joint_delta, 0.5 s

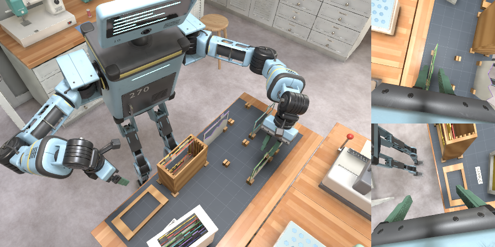R joints 85 64 -43 114 -73 106 -53, 398 -299 195, -9 32 -94, 97 26 -1, 110. L joints 108 36 -75 70 -83 87 -42, 617 213 173, 10 -34 -93, -97 -24 -1, 25. Torso joints 463. Base. Camera 897 -333 1004, -52 34 -78, 55 83 0

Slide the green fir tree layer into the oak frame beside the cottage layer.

L480504496507492480497500 B500500500
